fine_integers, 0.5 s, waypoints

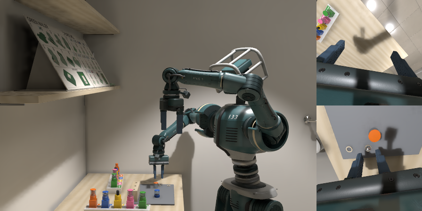R 222 -464 924, -1 -1 -100, 93 -37 0, 30. L 488 130 1289, 0 0 -100, 0 100 0, 110. Base. Camera 1217 1366 1485, -48 -88 -7, -88 48 0
22150,-46436,92435,25911,17653,-183,2973,48816,12971,128888,0,31416,-10,11000,0,0,0

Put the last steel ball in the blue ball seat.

21739,-46238,90478,25917,17677,-195,2973,48834,12959,128869,3,31416,-7,11000,-7,6,0
